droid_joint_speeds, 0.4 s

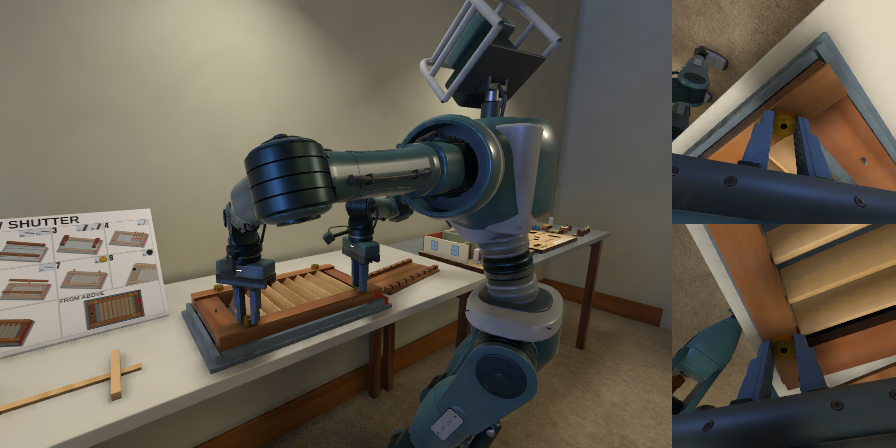R joints 64 -6 -87 98 -115 100 36, 284 120 78, 0 0 -100, 91 -42 0, 22. L joints 82 82 -98 110 -97 75 -41, 373 407 79, 0 0 -100, 94 34 0, 22. Torso joints 425. Base. Camera -134 777 388, 59 -78 -19, -80 -60 0

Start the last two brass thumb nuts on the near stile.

[0.00, 0.00, 0.00, 0.01, -0.01, 0.00, 1.96, 0.99, -0.03, 0.01, 0.03, 0.01, -0.01, 0.01, -1.95, 0.99, -0.001, 0.000, 0.000, 0.000]
